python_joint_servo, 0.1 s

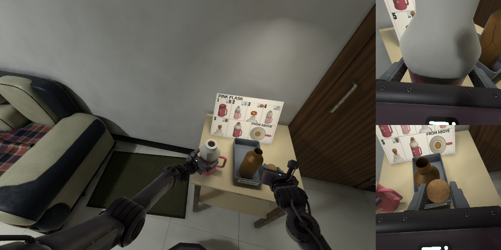R joints -31 28 -3 119 14 -39 28, 463 -336 281, 78 -21 -60, -26 -97 0, 42. L joints 25 -8 -21 27 -23 17 -13, 596 -87 139, 67 -67 -31, -70 -71 0, 105. Torso joints 915. Base. Camera 133 2 905, 67 4 -74, 5 -100 0
right.servo_j([-0.539, 0.481, -0.056, 2.069, 0.243, -0.683, 0.493])
right.gripper.move(0.042)
left.servo_j([0.432, -0.141, -0.358, 0.473, -0.405, 0.293, -0.225])
left.gripper.move(0.105)
torso.move(0.915)
base.move(0.000, 0.000, 0.000)

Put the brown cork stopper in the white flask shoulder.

right.servo_j([-0.466, 0.475, -0.124, 2.113, 0.210, -0.759, 0.449])
right.gripper.move(0.032)
left.servo_j([0.429, -0.140, -0.357, 0.482, -0.406, 0.285, -0.224])
left.gripper.move(0.094)
